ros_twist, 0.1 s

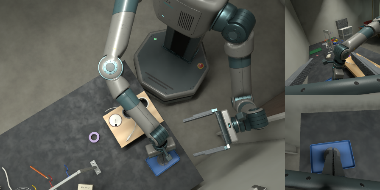R 666 290 28, 27 34 -90, 78 -62 0, 2. L 537 317 310, 73 -65 -22, -68 -72 -11, 128. Base. Camera 693 194 1365, -18 -12 -98, -54 84 -1

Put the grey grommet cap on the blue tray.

right_twist: {linear: {x: 0.001, y: 0.004, z: 0.001}, angular: {x: 0.00, y: 0.00, z: 0.00}}
right_gripper: {position: 0.022}
left_twist: {linear: {x: 0.000, y: 0.000, z: 0.000}, angular: {x: 0.00, y: 0.00, z: 0.00}}
left_gripper: {position: 0.128}
cmd_vel: {linear: {x: 0.000, y: 0.000}, angular: {z: 0.00}}
